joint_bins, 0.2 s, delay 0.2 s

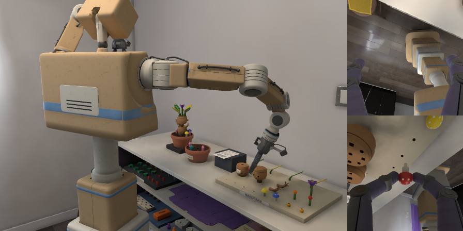R joints 88 73 -118 68 -65 33 -100, 290 -525 107, -4 40 -92, -99 -11 -1, 18, tips 0 -17 145, 0 18 146. L joints 152 4 -146 70 -82 72 -143, 403 244 505, 0 0 -100, 0 -100 0, 126, tips 0 75 146, 0 -74 147. Torso joints 587. Base. Camera -842 -809 565, 85 49 -20, 50 -87 -1

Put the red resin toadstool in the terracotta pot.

130 113 132 148 141 118 172 7 128 128 128 128 128 128 128 129 129 129 128 127 129 255 128 128 128 128 128 128 128 128 128 128
